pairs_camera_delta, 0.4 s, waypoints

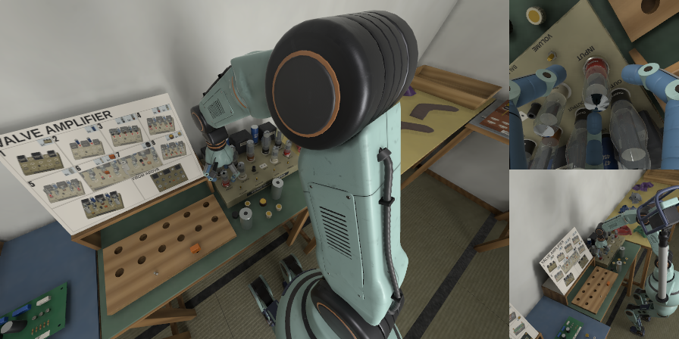R -114 18 641, 1 63 77, -84 -42 36, 64, tips 0 -40 147, 34 19 146, -35 21 146. Base. Camera 629, 0 -64 -77

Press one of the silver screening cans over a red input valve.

position x=+3 y=-17 z=-28 thumb thumb_x=+0 thumb_y=+0 thumb_z=+0 index index_x=+0 index_y=+0 index_z=+0 middle middle_x=+0 middle_y=+0 middle_z=+0 | base forward=+0 left=+0 turn_left=+0.0
